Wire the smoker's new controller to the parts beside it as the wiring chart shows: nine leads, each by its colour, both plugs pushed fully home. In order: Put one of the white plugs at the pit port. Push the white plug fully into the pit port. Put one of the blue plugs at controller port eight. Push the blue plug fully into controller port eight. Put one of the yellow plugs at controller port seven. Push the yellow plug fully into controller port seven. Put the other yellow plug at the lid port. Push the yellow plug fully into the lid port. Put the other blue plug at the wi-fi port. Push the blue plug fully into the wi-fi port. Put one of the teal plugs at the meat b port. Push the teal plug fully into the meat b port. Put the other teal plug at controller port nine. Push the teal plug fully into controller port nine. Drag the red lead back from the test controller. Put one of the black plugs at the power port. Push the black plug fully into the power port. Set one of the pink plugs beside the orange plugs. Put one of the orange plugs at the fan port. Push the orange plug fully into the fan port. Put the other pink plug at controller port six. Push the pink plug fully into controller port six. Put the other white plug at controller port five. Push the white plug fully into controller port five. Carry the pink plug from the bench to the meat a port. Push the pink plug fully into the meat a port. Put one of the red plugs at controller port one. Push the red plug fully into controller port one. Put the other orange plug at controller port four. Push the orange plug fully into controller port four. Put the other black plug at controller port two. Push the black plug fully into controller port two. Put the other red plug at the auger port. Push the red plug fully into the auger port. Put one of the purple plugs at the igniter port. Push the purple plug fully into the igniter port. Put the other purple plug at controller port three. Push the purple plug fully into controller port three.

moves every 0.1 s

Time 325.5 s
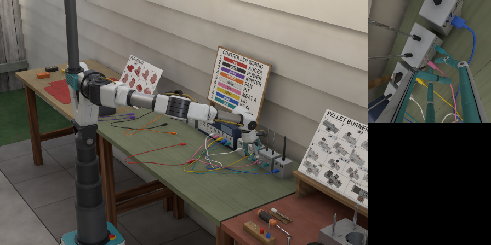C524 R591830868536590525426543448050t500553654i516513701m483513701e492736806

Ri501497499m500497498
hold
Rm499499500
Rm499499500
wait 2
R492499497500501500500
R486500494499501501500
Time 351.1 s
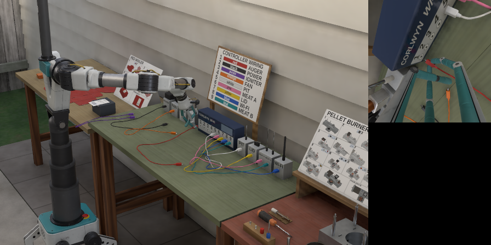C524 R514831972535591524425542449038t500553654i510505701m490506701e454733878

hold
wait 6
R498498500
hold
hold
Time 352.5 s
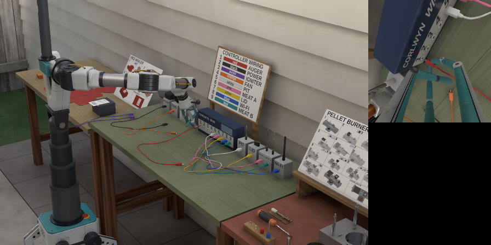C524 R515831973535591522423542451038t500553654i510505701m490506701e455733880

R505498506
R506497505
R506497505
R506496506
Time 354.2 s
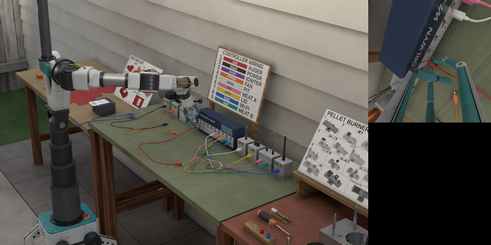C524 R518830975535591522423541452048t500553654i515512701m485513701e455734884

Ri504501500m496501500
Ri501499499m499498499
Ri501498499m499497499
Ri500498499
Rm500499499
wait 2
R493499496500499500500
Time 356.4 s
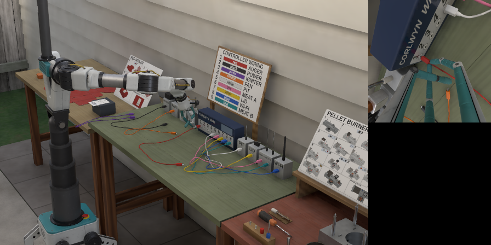C524 R513831972535591524425542450033t500553654i507503699m493503699e454734878

Ri482492492m518492492
Ri479491490m521492490
Ri477492489m523492489
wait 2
R502499503
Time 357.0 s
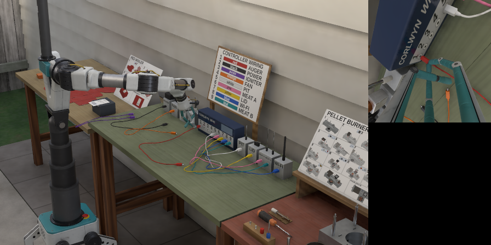C524 R513832971535591524425542450029t500553654i505500698m495501698e454734878

R504499505
R506498507
R508496508
R509495508i496500499m505499499
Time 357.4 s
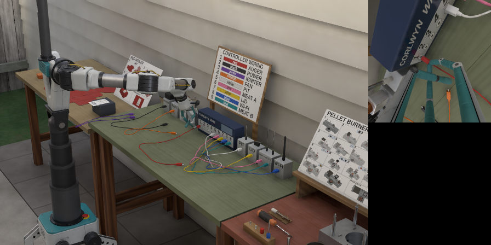C524 R514832972535591523424542450031t500553654i505503698m495504698e454734879

R509495508i495497499m507496499
R508497508i493493497m509491497
Ri490485495m511483495
R505499505i488478492m513475491
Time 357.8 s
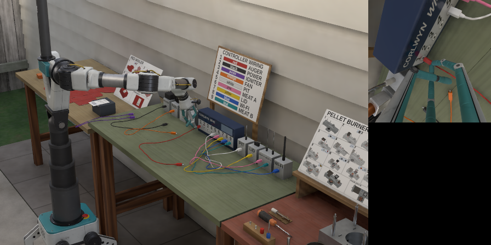C524 R515831973534591523424541449037t500553654i506509700m495510700e455734881

R504499505i487473489m513472489
R501500502
R498500501e499498495
R498500500
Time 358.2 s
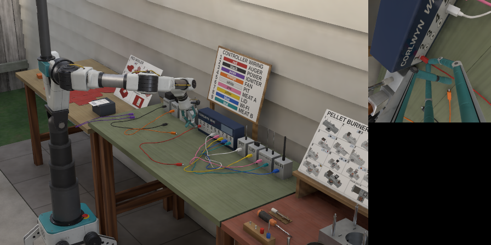C524 R514832972534591523424541449031t500553654i506497697m494497697e454734880

hold
hold
R502497503
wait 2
Ri515509502m485509502
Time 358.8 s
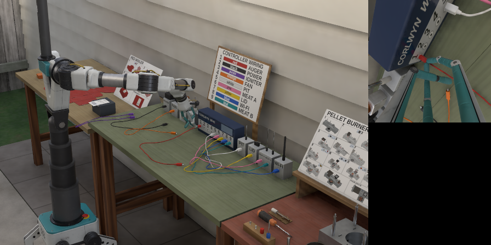C524 R513833972535591523424542449035t500553654i506493696m494493697e454734879

Ri514509502m486509502
Ri515508502m485509502
Ri509508502m489508502
Ri500506501m500505501
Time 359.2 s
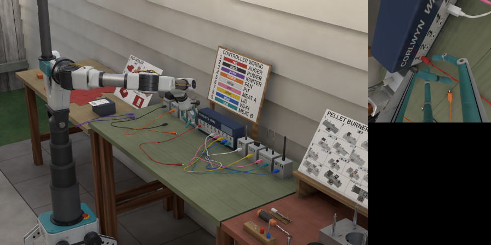C524 R514832973535591524425542450051t500553654i521503698m478504699e454734880

Ri496505501m505504501
Ri494502501m507502500
hold
Ri498501500m502501500
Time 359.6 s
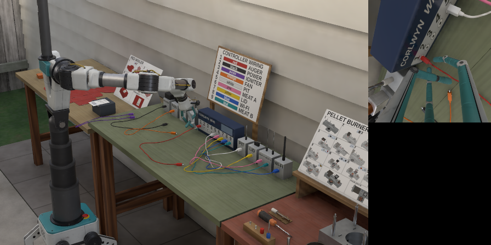C524 R514832973535591524425543450047t500553654i516508700m483508700e454734879

hold
hold
R497493499
R494487498500502500500
R489479498500509500500
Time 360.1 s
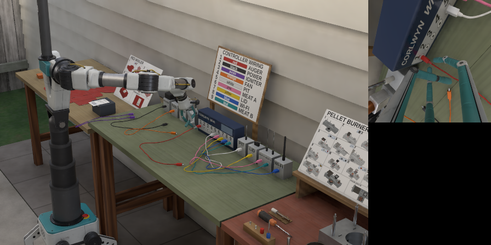C524 R513830972535591524424543450046t500553654i516509700m484509700e454733879

R482474498500516500500
R472475499500521500500
R463478500499524500500
R456485502499525500500
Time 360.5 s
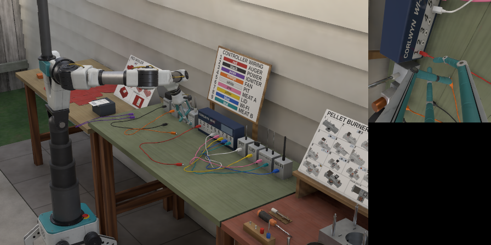C524 R506823971540591516415543468046t500553654i516509700m484509700e454728879

R453490505499525500500e502486518
R451496506499525500500
R451499507499525500500
R450502506499525500500
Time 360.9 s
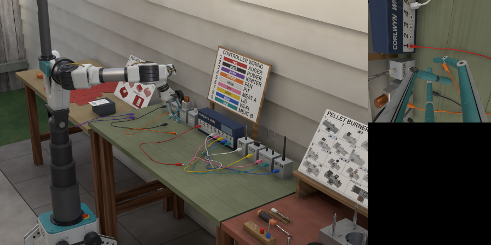C524 R491822972542591504410542491046t500553654i516509700m484509700e455724885

R451504506500525500500
R453508506500525500500
R457512505500525500500
R470517503499523500500
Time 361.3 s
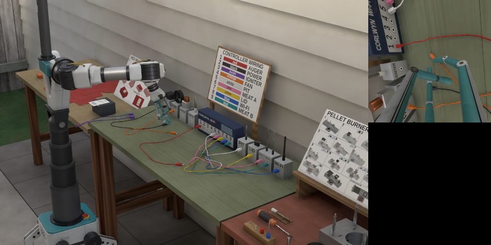C524 R477825973542591493411542515046t500553654i516509700m484509700e456725895

R484520501499519500500e501512523
R496519499500513500500
R502515498
hold
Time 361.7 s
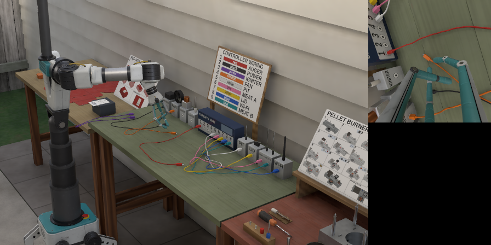C524 R475831972540591487414542528046t500553654i516509700m484509700e456728901

R501504499500501500500
hold
hold
hold
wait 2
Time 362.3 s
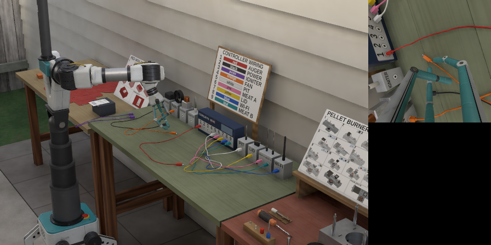C524 R476832972540591487414542528046t500553654i516509700m484509700e456729901

R508501499
R516505498
R521513497
R519520497
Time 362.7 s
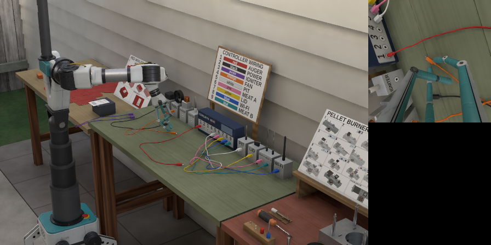C524 R480834971540591487414542528046t500553654i516509700m484509700e456730900

R512520498500500500500
R505516499
hold
R499503500
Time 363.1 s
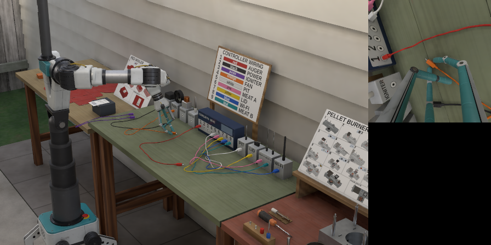C524 R483839971540591487414542528046t500553654i516509700m484509700e456734901

hold
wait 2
Ri494497501m506497501
hold
Ri493496500m507496500
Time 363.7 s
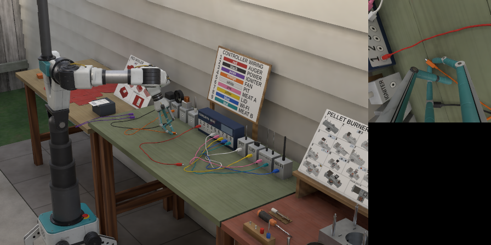C524 R483840971540591487414542528041t500553654i512507701m488507701e456734901

Ri492495499m508495499
Ri490495498m510495497
Ri489496497m512496496
Ri486497495m514498495
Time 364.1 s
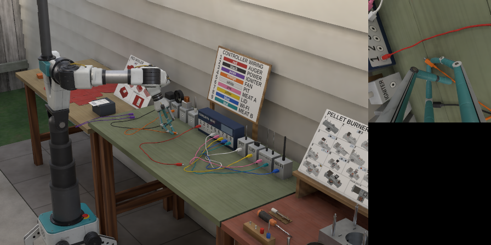C524 R483840971540591487414542528037t500553654i510503701m489503701e456734901

Ri485500495m516500495
Ri483501495m517501495
Rm517501495
hold
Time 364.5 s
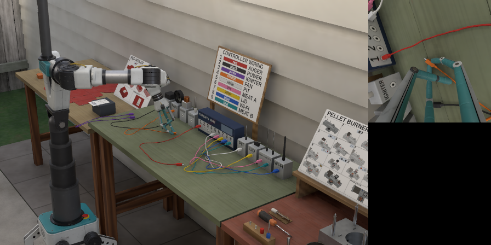C524 R483840971540591487414542528037t500553654i510505701m490505701e456734901

hold
R497490501500499500500
R496481501500497500500
R495467500500491500500
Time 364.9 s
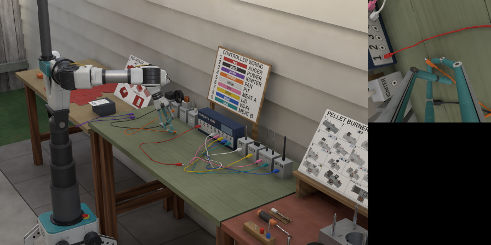C524 R482837971540591488413542527038t500553654i510505701m490505701e456733900

R498458496500484500500e499475474
R510456486500479500500e497472459
R524461475500476500500
R537473465500476500500
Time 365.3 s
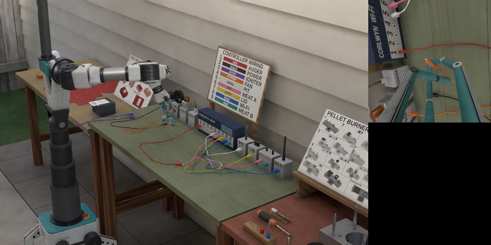C524 R486824967542591496410542507038t500553654i510505701m490505701e455725890

R545485460500475500500
R550494457500475500500
R552498457500475500500
R553501456500475499500e485508450
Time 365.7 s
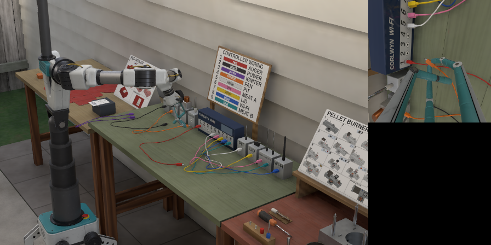C524 R502822955541591508410541483038t500553654i510505701m490505701e452725871

R553503458500475499500
R553510469500475499500
R552517483501475499500
R546521499501477499500
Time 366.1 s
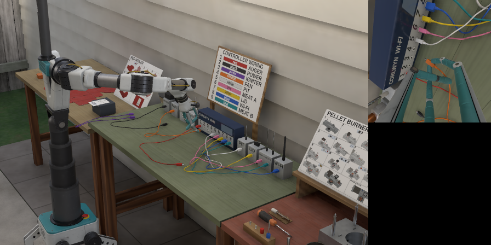C524 R518826947537591518418541460038t500553654i510505701m490505701e449728861

R538520509501480499500
R528514514
R519507513500493499500
R511503509500497499500
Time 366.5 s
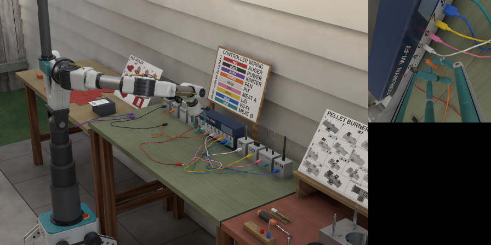C524 R528831950534591523424541449038t500553654i510505701m490505701e451734866

hold
hold
hold
R498498501500500499500
hold
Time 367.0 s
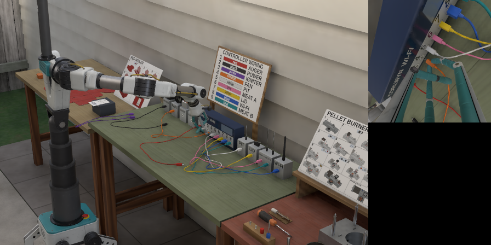C524 R529831951534591524425542449038t500553654i510505701m490505701e451735868

R498498500
hold
hold
R499498502
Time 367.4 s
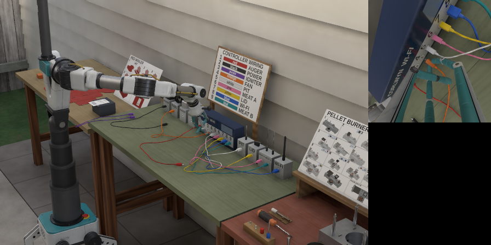C524 R529831951535591524425542449038t500553654i510505701m490505701e451735867

R501498503500499499500
R503498505
R504498505
R505497506
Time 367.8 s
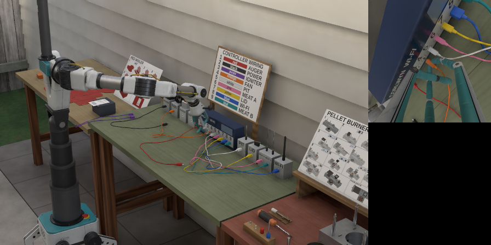C524 R530831952535590524426543448038t500553654i510506701m490505701e452735869

R505497505
R506496505
R506496505
R506496506
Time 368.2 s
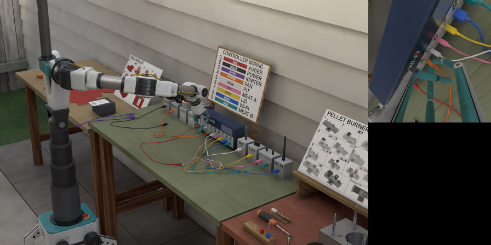C524 R532831953535591524426542448040t500553654i510509702m490509701e452735871

R506497506
hold
hold
R500499501
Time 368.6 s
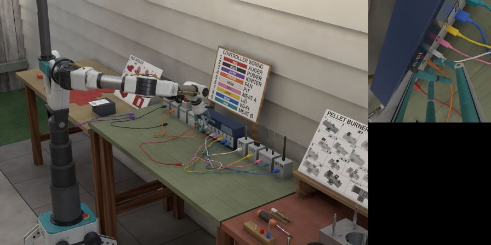C524 R533830954535591524426542448043t500553654i510512702m490512702e453736872

R497500500
hold
R497499500
hold
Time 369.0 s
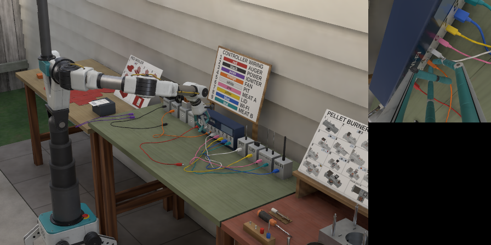C524 R532831954535591524426542448041t500553654i510510702m490510701e452736871

hold
hold
Ri505503500m495503500
Ri507504500m493504500
hold
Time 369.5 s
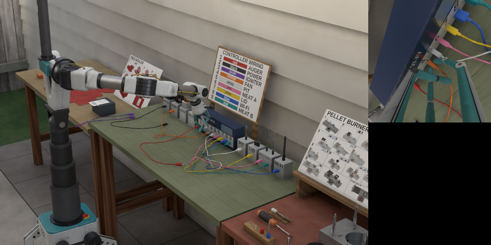C524 R532831954535590524426543448048t500553654i515512702m485512701e452735871

Ri504502500m496502500
Ri501499499m499499499
Ri500498499m501498499
Ri499498499
Rm501499500
hold
Ri500499500m500499500
Ri501499499m499499499
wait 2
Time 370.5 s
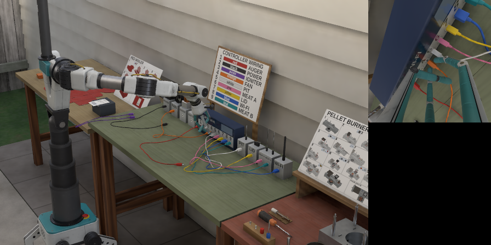C524 R532831954535590524426543448049t500553654i517510700m483510700e452735871

Rm499500500
R498499500
R493500497
R488501494
R485502492500501501500
R485502493
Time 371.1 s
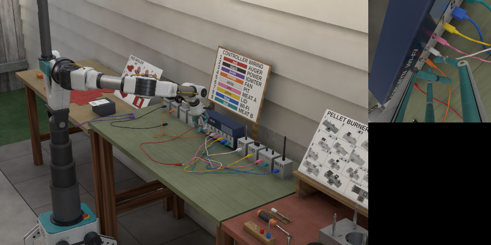C524 R530831953535590524426543448049t500553654i517510699m483510700e452735869

R489502495
hold
hold
hold
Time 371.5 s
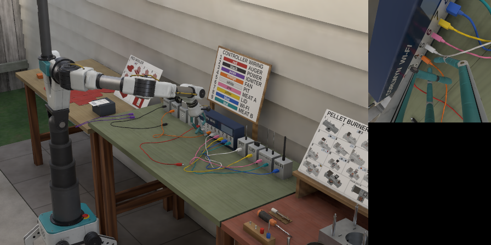C524 R527832951535591524425542449049t500553654i517510700m483510700e451735867

hold
Ri486491498m514491498
hold
hold
Ri495497499m506497499
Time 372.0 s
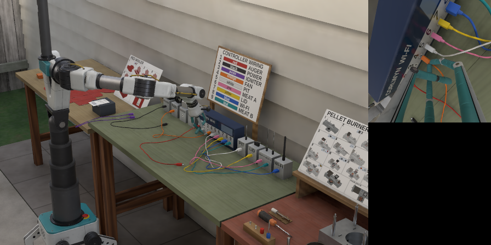C524 R527832951535591524425542449032t500553654i507503699m493503699e451735867

Ri492496498m509496498
Ri489495497m512495496
Ri486494496m514495495
Ri484494494m516495493
Ri483493493m518495492
Ri481493491m520495491
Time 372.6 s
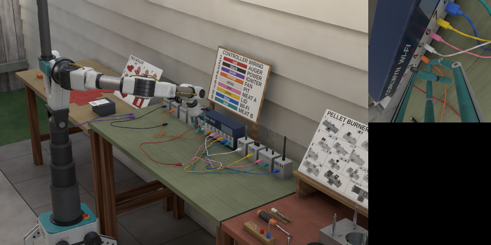C524 R527832951534591524425542449030t500553654i505502699m494502699e451735867

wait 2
R502497503
R504496504
R506495505
R508494507
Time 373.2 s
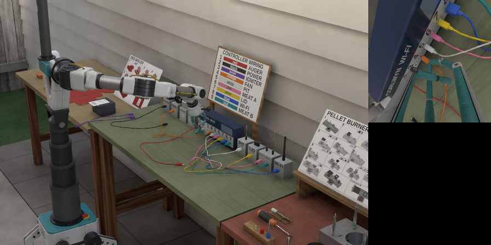C524 R528832951534591523425541449031t500553654i505504699m494504699e451735868

R509495508
R510495509i497495498m504495498
Ri495490496m506490496
R507497507i493483494m508483494
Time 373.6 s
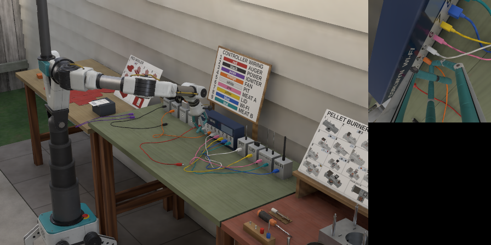C524 R529831952534591523425541449038t500553654i505510700m494510700e452736870

Ri491475491m511475491
R505498505i487472490m512472490
R501498503i488472489m512472490
R497500501
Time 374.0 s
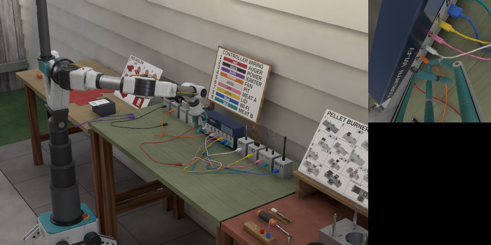C524 R529832951533591523424540448031t500553654i506500697m493500698e452736870

R498500501e498498494
R500498503
hold
hold
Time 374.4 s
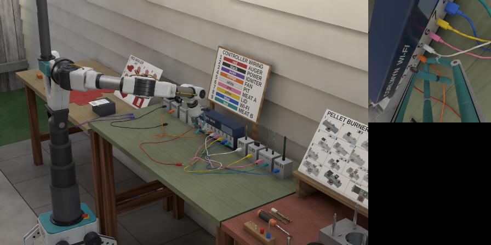C524 R527833951534591523425541449036t500553654i506492696m494492696e452735868

R503495505
hold
Ri513508502m487508502
Ri515509502m485509502
Ri515508502
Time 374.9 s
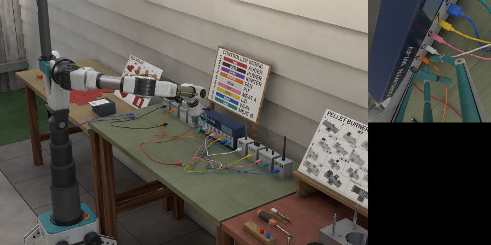C524 R529832952535591524425542449046t500553654i518499697m482499698e452735868

Ri512508502m488508502
Ri500506502m500506501
Ri495505502m505505501
Ri489507501m507502500
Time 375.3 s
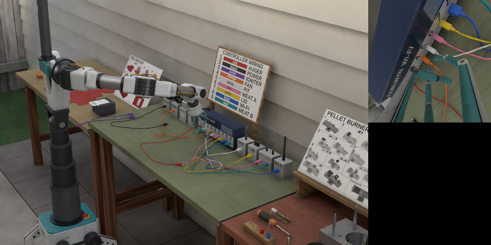C524 R529832952535591524425542449049t500553654i519507700m481507699e452735868

Ri494503500m504501500
Ri498501500m502501500
Ri502499500
Rm501501500
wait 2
R496490499
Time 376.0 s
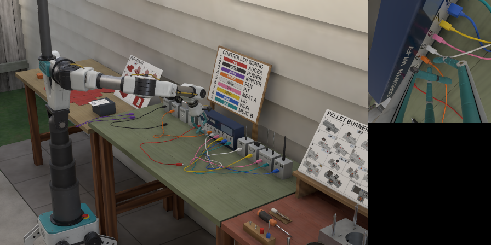C524 R528832952535591524425542449046t500553654i515509700m484508699e452735868

R492482498
R482473501
R471470507500499500500
R458474518
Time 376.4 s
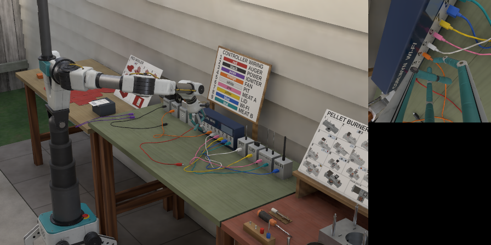C524 R525826952535591524425542449046t500553654i515509700m484509699e450731865

R448482529
R442490536500499500500
R441495540e504490514
R440499541500498500500e506491519
